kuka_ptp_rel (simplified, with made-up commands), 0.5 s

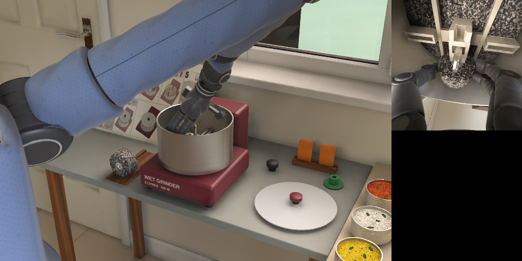R joints 33 124 -64 123 -22 17 -20, 450 -699 158, 46 22 -86, -58 81 -10, 73, tips 0 -48 177, 15 47 178, -15 47 178. Torso joints 595. Base. Camera -814 -158 867, 81 -38 -46, -43 -90 -2

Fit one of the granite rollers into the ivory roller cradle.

PTP_REL {A1 -0.12, A2 -0.71, A3 -0.86, A4 -0.16, A5 0.53, A6 -0.73, A7 -0.50}
GRIP(57.6)
